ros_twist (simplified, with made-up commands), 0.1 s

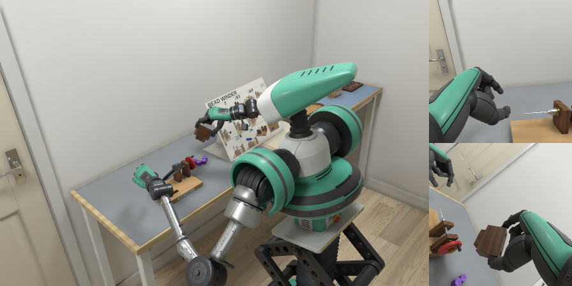R 563 -27 1022, 58 26 -77, 49 65 58, 39, tips 15 11 125, 15 85 125, 6 45 63, -10 43 56, -22 42 51. L 568 271 941, 58 -49 -65, -81 -25 -54, 16, tips 15 -25 124, 15 -69 126, 6 -43 74, -10 -40 66, -21 -39 59. Base. Camera -530 909 1773, 65 -58 -50, -69 -72 -6

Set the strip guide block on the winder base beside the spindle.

right_twist: {linear: {x: -0.022, y: 0.168, z: -0.080}, angular: {x: -0.54, y: -0.23, z: 0.32}}
right_gripper: {position: 0.024}
right_thumb: {thumb_x: 0.000, thumb_y: 0.000, thumb_z: 0.000}
right_index: {index_x: 0.000, index_y: 0.000, index_z: 0.000}
right_middle: {middle_x: 0.000, middle_y: 0.000, middle_z: 0.000}
right_ring: {ring_x: 0.000, ring_y: 0.000, ring_z: 0.000}
right_little: {little_x: 0.000, little_y: 0.000, little_z: 0.000}
left_twist: {linear: {x: 0.000, y: 0.000, z: 0.000}, angular: {x: 0.00, y: 0.00, z: 0.00}}
left_gripper: {position: 0.016}
left_thumb: {thumb_x: 0.000, thumb_y: 0.000, thumb_z: 0.000}
left_index: {index_x: 0.000, index_y: 0.000, index_z: 0.000}
left_middle: {middle_x: 0.000, middle_y: 0.000, middle_z: 0.000}
left_ring: {ring_x: 0.000, ring_y: 0.000, ring_z: 0.000}
left_little: {little_x: 0.000, little_y: 0.000, little_z: 0.000}
cmd_vel: {linear: {x: 0.000, y: 0.000}, angular: {z: 0.00}}
